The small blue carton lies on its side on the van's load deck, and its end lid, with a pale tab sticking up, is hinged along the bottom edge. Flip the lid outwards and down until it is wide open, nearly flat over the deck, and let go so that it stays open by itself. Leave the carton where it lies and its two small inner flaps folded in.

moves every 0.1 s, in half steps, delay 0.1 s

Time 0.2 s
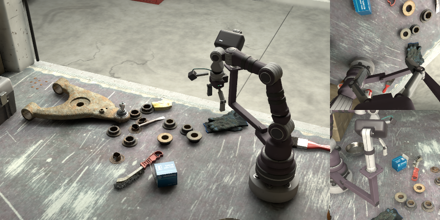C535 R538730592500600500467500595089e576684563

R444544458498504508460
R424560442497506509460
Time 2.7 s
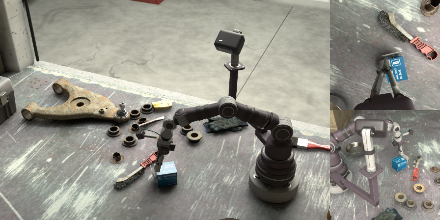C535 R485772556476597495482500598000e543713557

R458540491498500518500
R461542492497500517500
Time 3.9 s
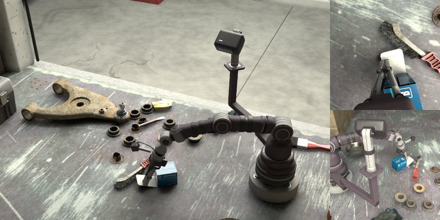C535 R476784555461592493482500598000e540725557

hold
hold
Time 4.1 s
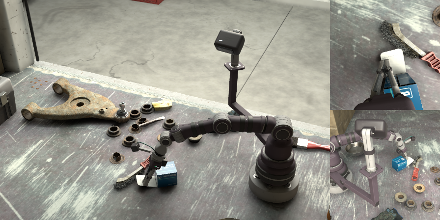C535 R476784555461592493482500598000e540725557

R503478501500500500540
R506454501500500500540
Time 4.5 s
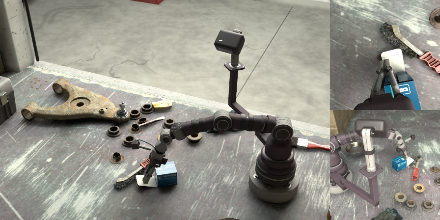C535 R477779555461592493482500598005e541720557

R519400504500500500540
R528396506500500500540
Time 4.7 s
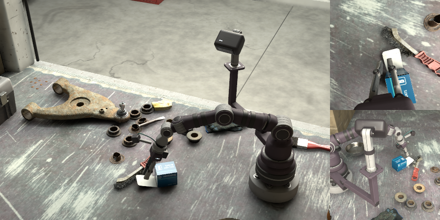C535 R478771555461592493482500598021e542714558

R535396506500500500540
R540402507500500500540
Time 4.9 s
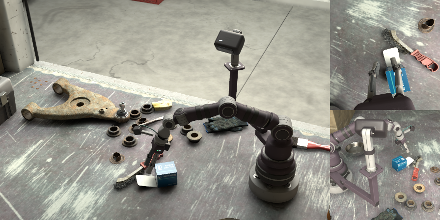C535 R481761556461592493482500598043e545707558

R540418507499500498540
R535436506501500497540
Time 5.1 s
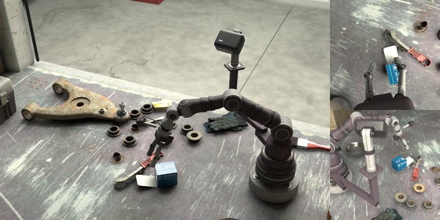C535 R484756556461592493482500598057e549701558

R522460505501500497535
hold
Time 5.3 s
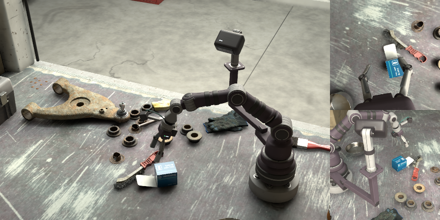C535 R486752557462592493482500598074e551699558

R504492502500500500500
hold
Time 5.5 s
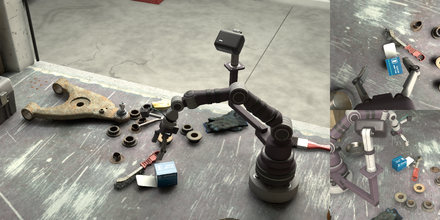C535 R487751557462592493482500598092e552698559

hold
hold
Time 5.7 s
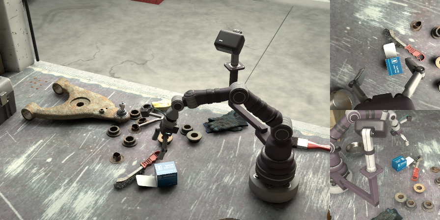C535 R487751557462592493482500598092e552698559

hold
hold
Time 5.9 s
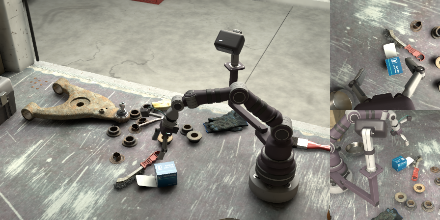C535 R487751557462592493482500598092e552698559

hold
hold
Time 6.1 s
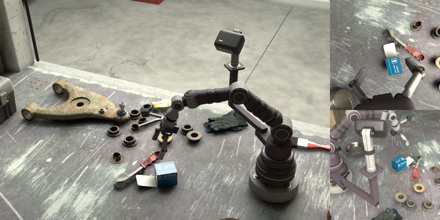C535 R487751557462592493482500598092e552698559

hold
hold
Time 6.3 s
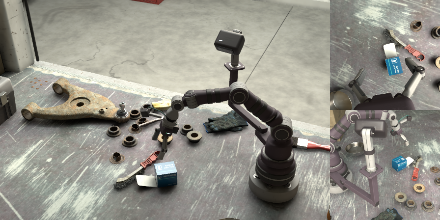C535 R487751557462592493482500598092e552698559

done
